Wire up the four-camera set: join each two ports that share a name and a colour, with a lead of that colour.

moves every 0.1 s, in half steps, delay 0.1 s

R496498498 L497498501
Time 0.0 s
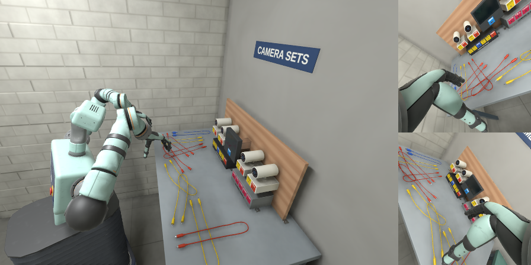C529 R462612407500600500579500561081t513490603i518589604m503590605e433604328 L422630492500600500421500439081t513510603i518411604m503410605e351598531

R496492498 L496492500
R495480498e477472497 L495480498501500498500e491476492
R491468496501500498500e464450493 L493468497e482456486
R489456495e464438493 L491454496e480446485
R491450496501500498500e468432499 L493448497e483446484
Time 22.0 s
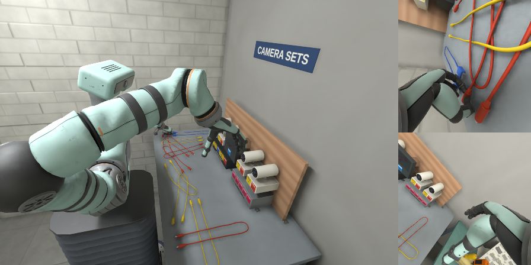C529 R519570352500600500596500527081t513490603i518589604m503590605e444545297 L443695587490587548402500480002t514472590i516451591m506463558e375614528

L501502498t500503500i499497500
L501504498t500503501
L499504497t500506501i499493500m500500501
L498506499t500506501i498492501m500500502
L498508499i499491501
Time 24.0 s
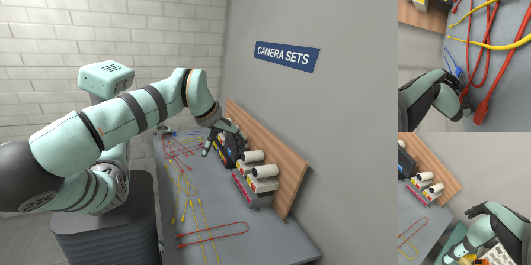C529 R519570352500600500596500527081t513490603i518589604m503590605e444545297 L443695586491587548402500481002t514470588i515450589m506463557e375614528

L500494500t501496499i501505499
L501480498t501494498m500500498
L502460496i501506498m500500498
L507440490500502500500m500499498
L516426479500508500500
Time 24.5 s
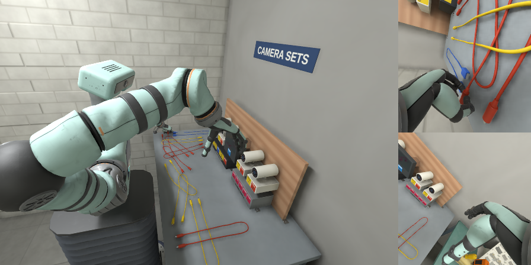C529 R519570352500600500596500527081t513490603i518589604m503590605e444545297 L444688586491587548402500482001t515471589i515450590m506463553e375607529

L535434459500520500500t500493498i501507497
L555450439497530501500t501492497i502508496
L564472428497534501500t501490496i502510495
L570490424497532501500t501489495i502511494
L573496423496530498500t502488494i502513493
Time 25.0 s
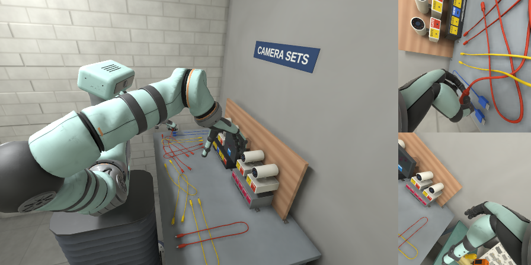C529 R519570352500600500596500527081t513490603i518589604m503590605e444545297 L459677570503588547400499508001t514470589i516451591m506462553e382593530

L571498422496530498500t502486493i502514491
L569498421497528501500i503514491
L571496422497528501500
L572494420498526499500t503487493
L572494420498526499500
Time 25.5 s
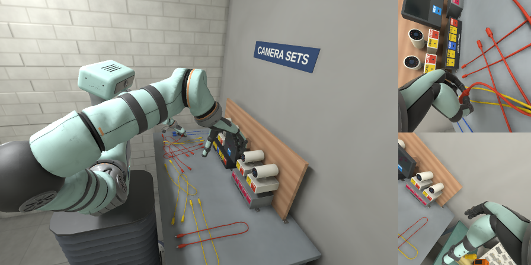C529 R519570352500600500596500527081t513490603i518589604m503590605e444545297 L480678549515589543406499534000t514469589i516451591m506462553e391599533

L571496422497526501500t503491495i502511493e534560506
L571496422497526501500t502490495
L571496422497526501500t502494497i502508495
L571496422498526499500t501494498i501507496
L571496422498526499500t502495498i501506496
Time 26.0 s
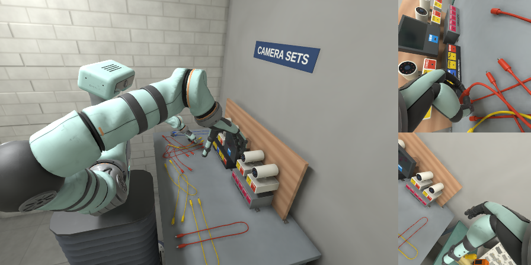C529 R519570352500600500596500527081t513490603i518589604m503590605e444545297 L501678528524590537417499556001t514470589i516451591m506462553e404615534

L571496422497528501500
L571494422497528501500t502493497i502507495
L572496425497528501500t502491496i502509495
L572496425497528501500t502489495i502510494
L570496424497530501500t502488494i501511493
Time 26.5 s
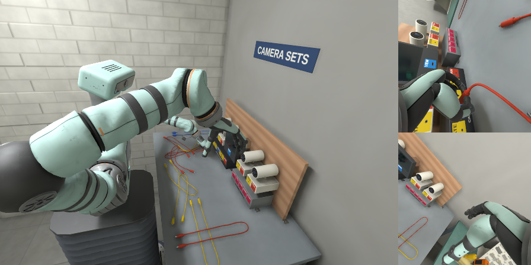C529 R519570352500600500596500527081t513490603i518589604m503590605e444545297 L522678506531591528435499576001t515471590i517451590m506462553e425626529

L570498424497534501500t502487494i501513492
L570500426499536502500t503486493i499513491
L558516438499536502500i499514491
L545530452497534501500t504486493
L526538470498528499500
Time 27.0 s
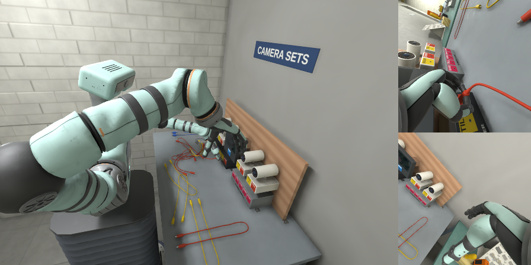C529 R520570352500600500596500527081t513490603i518589604m503590605e444545296 L540682488536592514464500593000t514470589i516451591m506462553e447633516

L510536487500522500500
L500522496500512500500
hold
Lt502489496i502511493
Lt502494498i501507496m500500499
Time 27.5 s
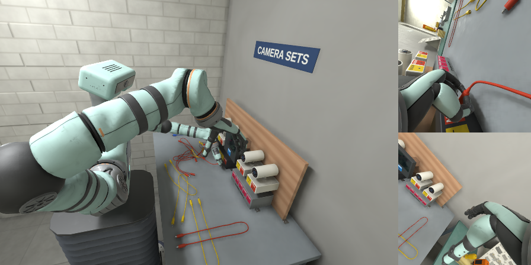C529 R519570352500600500596500527081t513490603i518589604m503590605e444545296 L542688486538592510474500597001t515470589i516451591m506462553e450636512

Lt502495499
hold
L497498501t502493498
L497498503
hold
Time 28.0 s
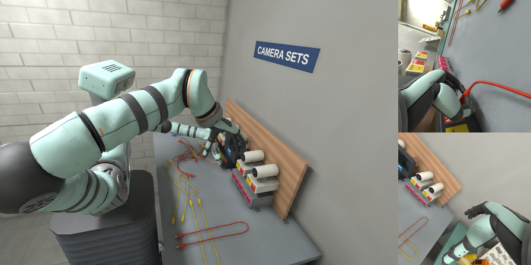C529 R519570352500600500596500527081t513490603i518589604m503590605e444545296 L542688487537592510474500597002t515471591i515451591m506462552e450636512

hold
hold
hold
hold
hold
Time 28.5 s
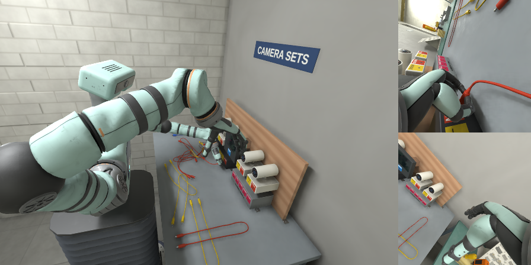C529 R519570352500600500596500527081t513490603i518589604m503590605e444545296 L542688487537592510474500597002t515471591i515451591m506462552e450636512

hold
hold
hold
hold
hold
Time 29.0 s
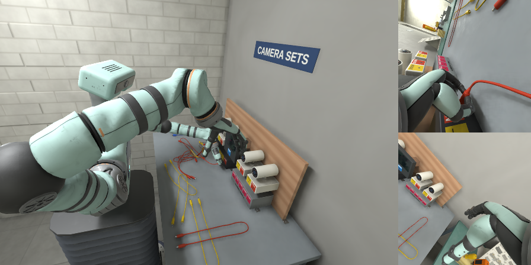C529 R519570352500600500596500527081t513490603i518589604m503590605e444545296 L542688487537592510474500597002t515471591i515451591m506462552e450636512

hold
hold
hold
L507494503499502506500
L515490506498502514500
